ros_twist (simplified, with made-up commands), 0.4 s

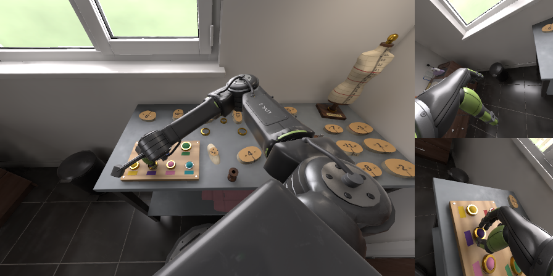R 440 -23 43, 0 0 -100, 98 19 0, 25, tips 15 26 124, 24 65 125, 6 67 125, -10 40 66, -21 39 60. L 423 418 361, 0 0 -100, -100 0 0, 96, tips 15 12 123, 21 -106 124, 4 -106 125, -13 -107 122, -28 -104 102. Base. Head -35 49. Camera 84 -43 522, 53 -38 -76, -57 -82 0

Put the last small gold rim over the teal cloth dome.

right_twist: {linear: {x: 0.006, y: -0.039, z: 0.059}, angular: {x: 0.00, y: 0.00, z: -0.02}}
right_gripper: {position: 0.045}
right_thumb: {thumb_x: -0.001, thumb_y: -0.001, thumb_z: 0.001}
right_index: {index_x: -0.002, index_y: -0.006, index_z: 0.000}
right_middle: {middle_x: 0.000, middle_y: -0.007, middle_z: -0.001}
right_ring: {ring_x: 0.000, ring_y: 0.000, ring_z: 0.000}
right_little: {little_x: 0.000, little_y: 0.000, little_z: 0.000}
left_twist: {linear: {x: 0.002, y: 0.000, z: -0.001}, angular: {x: 0.00, y: 0.00, z: 0.00}}
left_gripper: {position: 0.096}
left_thumb: {thumb_x: 0.000, thumb_y: 0.000, thumb_z: 0.000}
left_index: {index_x: 0.000, index_y: 0.000, index_z: 0.000}
left_middle: {middle_x: 0.000, middle_y: 0.000, middle_z: 0.000}
left_ring: {ring_x: 0.000, ring_y: 0.000, ring_z: 0.000}
left_little: {little_x: 0.000, little_y: 0.000, little_z: 0.000}
cmd_vel: {linear: {x: 0.000, y: 0.000}, angular: {z: 0.000}}
head: {pan: 0.00, tilt: 0.00}
